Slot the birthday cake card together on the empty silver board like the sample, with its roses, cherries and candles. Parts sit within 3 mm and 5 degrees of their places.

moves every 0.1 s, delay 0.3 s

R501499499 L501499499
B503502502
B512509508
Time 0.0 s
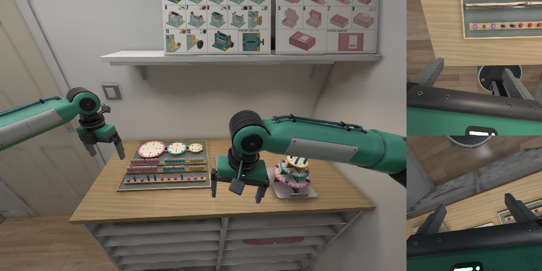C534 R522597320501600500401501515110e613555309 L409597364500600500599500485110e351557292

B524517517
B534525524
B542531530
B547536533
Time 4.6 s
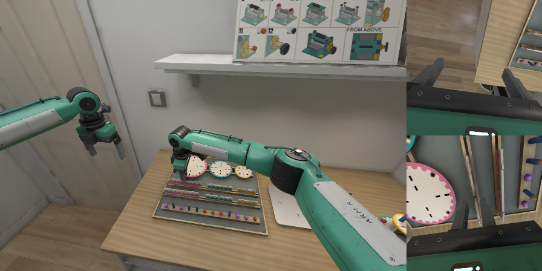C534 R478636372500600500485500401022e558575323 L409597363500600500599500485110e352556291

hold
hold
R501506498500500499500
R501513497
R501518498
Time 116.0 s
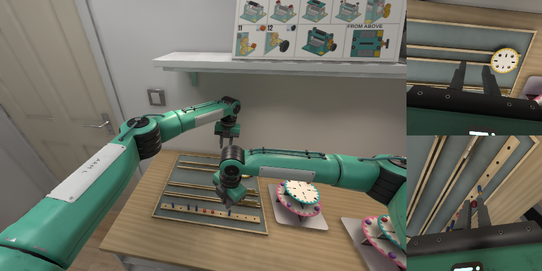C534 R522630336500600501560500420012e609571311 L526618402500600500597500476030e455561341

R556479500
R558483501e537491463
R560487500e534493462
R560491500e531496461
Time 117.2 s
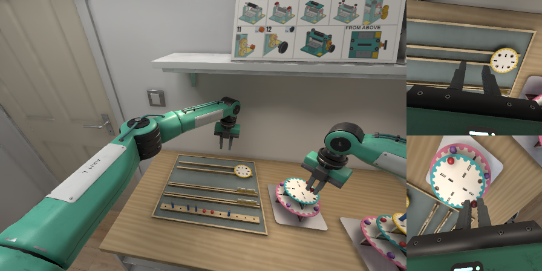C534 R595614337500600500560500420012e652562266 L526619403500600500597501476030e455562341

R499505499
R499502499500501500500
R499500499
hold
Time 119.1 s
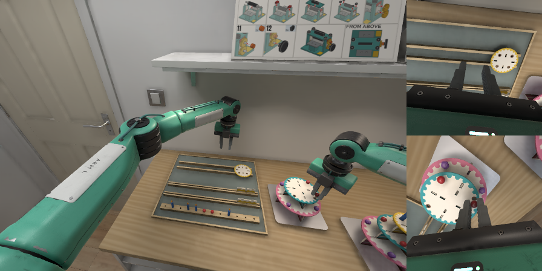C534 R600621337500600499559499419012e654564261 L526618403500600500597500476030e455561341

R499503499
R499503500
R499503500
R499502499
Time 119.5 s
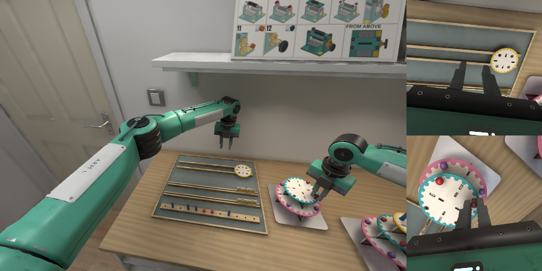C534 R600623337500600500559499419012e654565261 L526618403500600500597500476030e455561341

R499501499
R499500499
hold
hold
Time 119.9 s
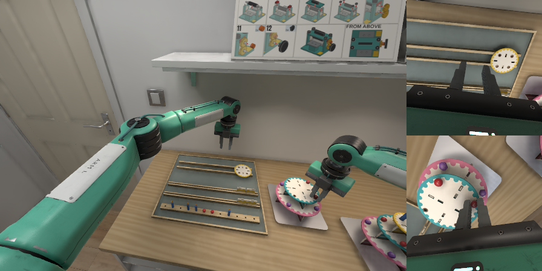C534 R600624337500600500559499419012e653565261 L526618403500600500597500476030e455561341

R499499499501500500512
hold
hold
hold
R498497499
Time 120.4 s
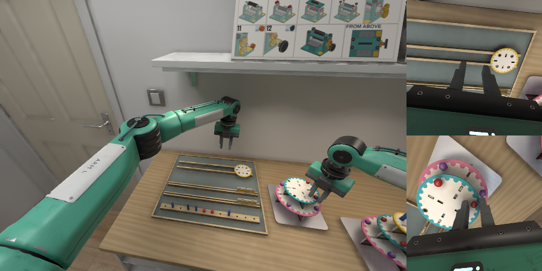C534 R601625338500600500559500419024e654566261 L526618403500600500597500476030e455561341

R495487499
R489476499
R472474499
R453479499499499500506e487492531
R441487499e480494539
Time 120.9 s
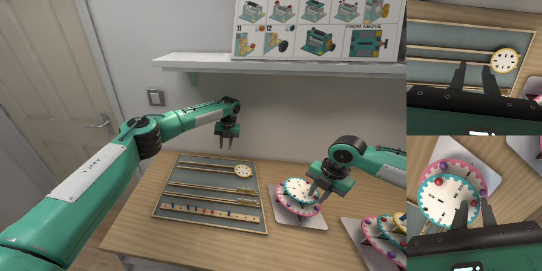C534 R600623337500600500559500419024e653565261 L526618403500600500597501476030e455561341

R438494499e476498542
R438500499e473499542
R437502498
R437504498
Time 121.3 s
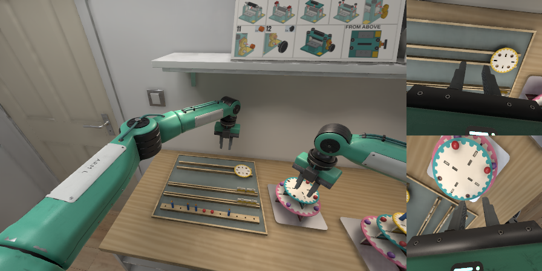C534 R583614338500600500560500420030e648562272 L526618403500600500597500476030e455562341

R437507499
R438509499
R438511498e455507538
R439514498e453507535
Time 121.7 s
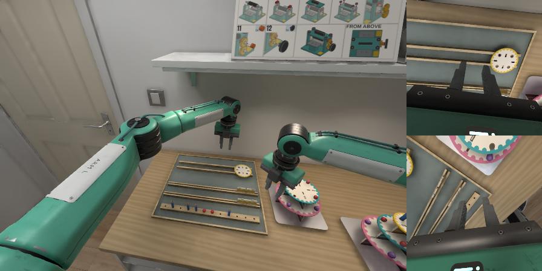C534 R556615337500600500560500420030e636562290 L526618403500600500597501476030e455561341

R440517499e451509532
R444522499
R451524499
R466525499
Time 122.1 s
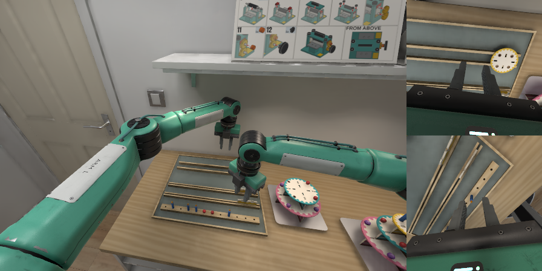C534 R530621337501600500560500420030e617566306 L526619403500600500597500476030e455562341

R481523498
R494513499
R499504499
hold
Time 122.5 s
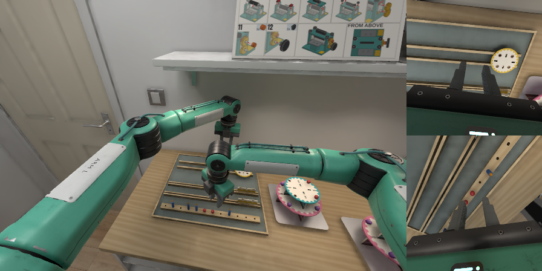C534 R510630337500600500560499420030e600571316 L526617402500600500597500476030e456561341

hold
hold
hold
hold
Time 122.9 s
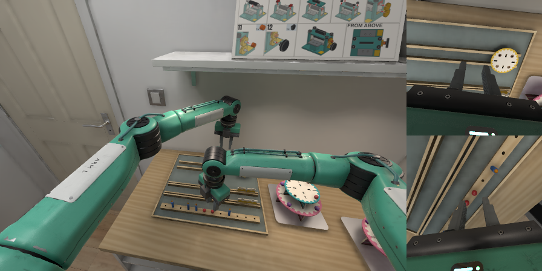C534 R508634337500600500560500420030e598573316 L526618403500600500597500476030e455561341

R501499499
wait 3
R500507499e500501499
R500516499500501500500
R499521499
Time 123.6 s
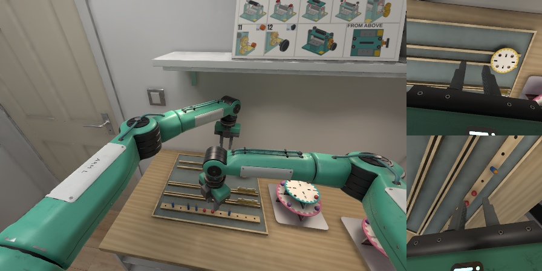C534 R508634337500600500560500420030e598573316 L526618403500600500597500476030e455561341

R499523499
R500518500
R500513499
R500506499
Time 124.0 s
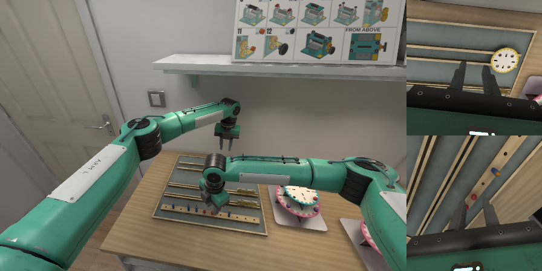C534 R508642337500600500559500419030e598577316 L526620403500600500597500476030e455562341

hold
hold
R500499499501500499479
hold
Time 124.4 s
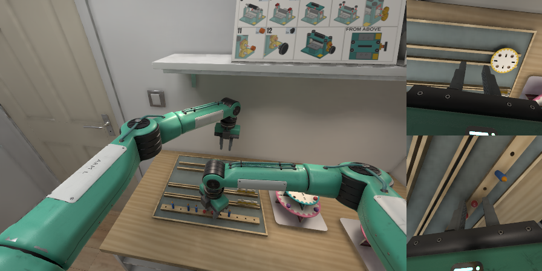C534 R508648337500600500559500419030e597581315 L526620402500600500597500476030e455562341

R499500499500500500500
hold
hold
R499500499500500500496
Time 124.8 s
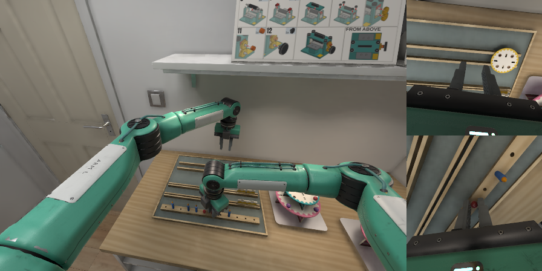C534 R508648337501600501559500419012e597580315 L526619403500600500597500476030e455562341

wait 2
R501488499
R504476500
R516465503
R530460506
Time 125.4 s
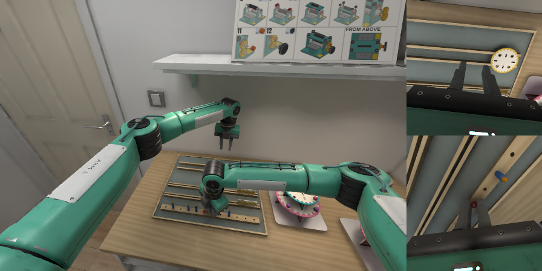C534 R508648338501600500559500419012e597581315 L526620403500600500597500476030e455562341

R543462510e534476486
R551469512
R556475514
R558479515
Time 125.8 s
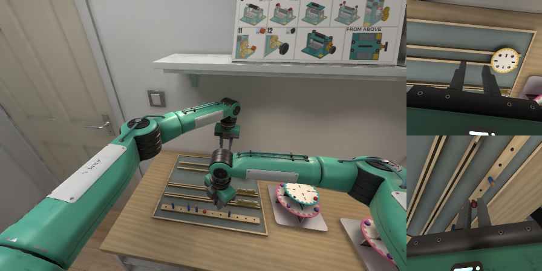C534 R515635339500600501559500419012e604573313 L526619403500600500597500476030e456562341

R558483514
R558486514e532491473 Le505502500
R559488515e530491473
R559490515e526494474
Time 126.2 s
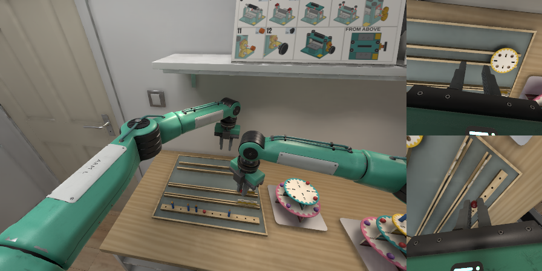C534 R539624345500600500559500419012e621566303 L526620403500600500597500476030e455562341

R559493515
R556496514
R546502511
R533506508
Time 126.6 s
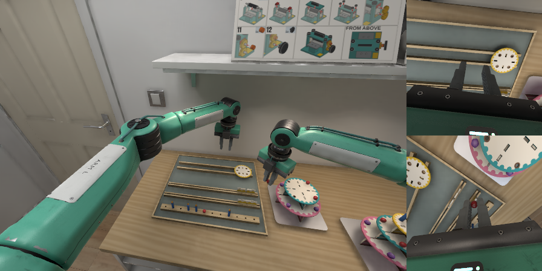C534 R565618352500600500559500419012e635562291 L526619403500600500597500476030e455562341

R516508504
R504507501
R498505499
R498502499
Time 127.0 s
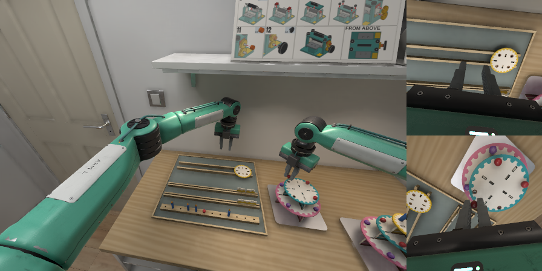C534 R585619357500600500559500419012e641564283 L526619403500600500597501476030e455562341

hold
hold
hold
hold
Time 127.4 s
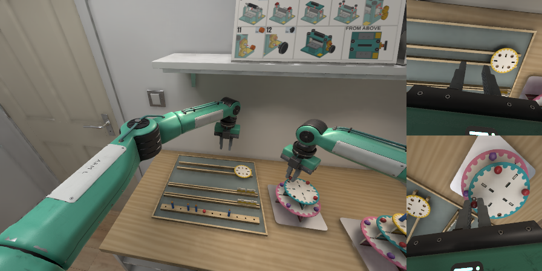C534 R586621357501600500559500419012e642565283 L526619403500600500597500476030e455562341

hold
hold
R498499499
hold
R498499499
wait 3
R499500499
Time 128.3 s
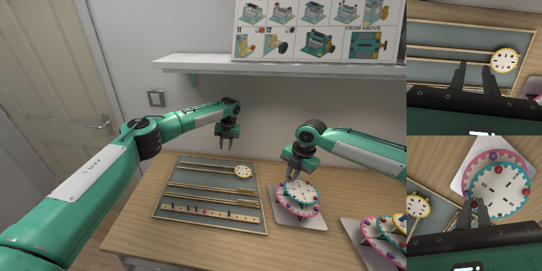C534 R586622357500600500559500419012e642565283 L526619403500600500597500476030e455562341

R499501499
R499502499
R499503499
R499503499
R499502499
R499502499
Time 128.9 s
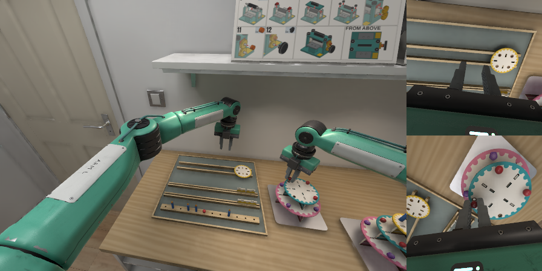C534 R586623357500600500559500419012e642565283 L526619403500600500597500476030e455562341

R499502499
R499503499e499500501
R499503499e498498503
Re498498503
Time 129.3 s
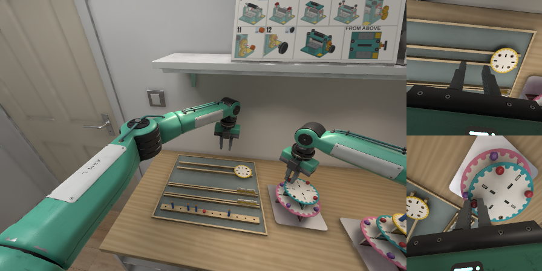C534 R586624357500600500559500419012e642566283 L526619403500600500597500476030e455562341

R499500499500499500500
R499499499500500500500
hold
R499499499
